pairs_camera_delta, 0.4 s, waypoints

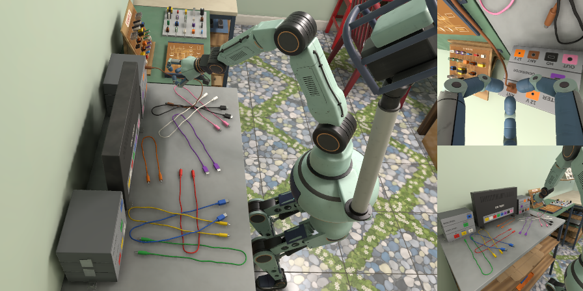R -187 -295 1591, -74 6 67, -57 47 -68, 22, tips 0 -19 133, 16 9 132, -17 10 132. Base. Camera 1123, 9 -68 -73

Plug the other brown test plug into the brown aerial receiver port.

position x=+9 y=+14 z=+5 rotation rx=-15.6 ry=+5.8 rz=+13.0 grip=+1 thumb thumb_x=+0 thumb_y=+0 thumb_z=+0 index index_x=+0 index_y=+0 index_z=+0 middle middle_x=+0 middle_y=+0 middle_z=+0
